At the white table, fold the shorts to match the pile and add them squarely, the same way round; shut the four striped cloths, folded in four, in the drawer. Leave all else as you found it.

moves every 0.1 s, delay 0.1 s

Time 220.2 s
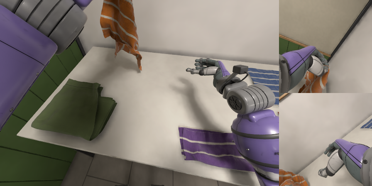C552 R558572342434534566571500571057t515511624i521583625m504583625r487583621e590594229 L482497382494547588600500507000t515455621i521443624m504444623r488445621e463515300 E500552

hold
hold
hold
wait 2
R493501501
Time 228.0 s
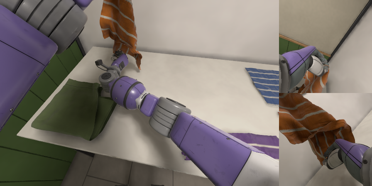C552 R467586385454517587586487549000t516545621i521557625m504556624r487555622e522571283 L483497381494547588600500507000t515455621i521443624m504444623r488445621e463515300 E500552

Rr500498500
hold
Rt501509497i500491497m500498499
hold
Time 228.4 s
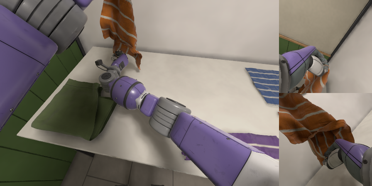C552 R467586385454517587586487549000t516545622i521557625m504555624r487553622e522571283 L483497381494547588600500507000t515455621i521443624m504444623r488445621e463515300 E500552

hold
Rt501509496i499490497
Rr500499500
hold
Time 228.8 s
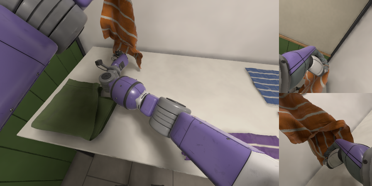C552 R467586385454517587586487549000t515545622i521556625m504555624r487553622e522571283 L483497381494547588600500507000t515455621i521443624m504444623r488445621e463515300 E500552

R503498496500499499500m500497499 L500501500
R506496490500498497500e522508503 L500502501e497497500
R511494484500497495500e531514501 L500503502e496496500
R514491479500496493500 L500504503e497497500
